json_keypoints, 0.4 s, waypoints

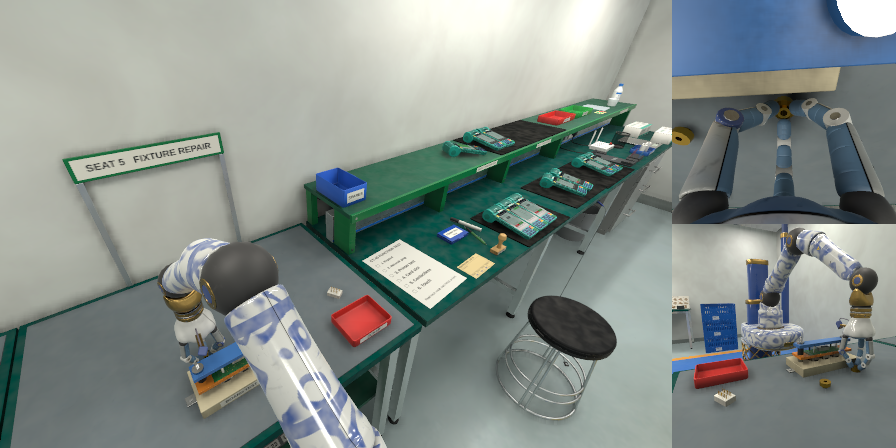R 596 90 24, 1 0 -100, 54 84 1, 16, tips 0 -15 147, 14 8 147, -15 9 146. Base. Camera 13 99 723, 68 -49 -54, -58 -81 0
{"arm": {"points": [594.9, 89.5, 143.7, 586.3, 74.7, 23.6, 605.9, 104.9, 23.8], "thumb": [0.0, -15.0, 146.6], "index": [13.8, 8.0, 146.8], "middle": [-14.6, 8.7, 146.4]}, "base": [0.0, 0.0, 0.000]}

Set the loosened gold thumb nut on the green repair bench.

{"arm": {"points": [595.3, 89.9, 143.7, 591.0, 81.8, 23.6, 601.9, 98.6, 23.8], "thumb": [0.0, -9.9, 144.4], "index": [6.6, 3.7, 143.1], "middle": [-7.7, 4.3, 143.0]}, "base": [-0.1, 0.0, 0.000]}
